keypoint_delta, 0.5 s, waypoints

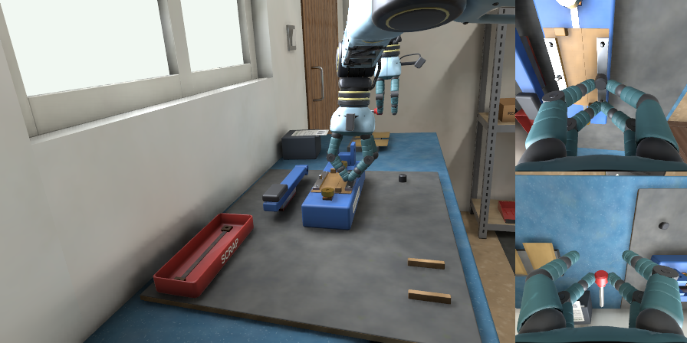R 339 172 1012, 0 100 0, -35 0 -94, 57, tips 19 -37 131, 19 37 131, -19 16 131, -19 -16 131. L 163 245 709, -9 99 -7, 93 6 -35, 11, tips 18 13 130, 19 -14 130, -19 -5 130, -19 5 130. Base. Camera 336, -3 30 95, 99 10 0

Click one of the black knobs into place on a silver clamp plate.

R501500500501500504497500496t500500500i500500500m500483493r500517493 L500506499489499505510500497t500485493i500526486m500523485r500477485 B500500500
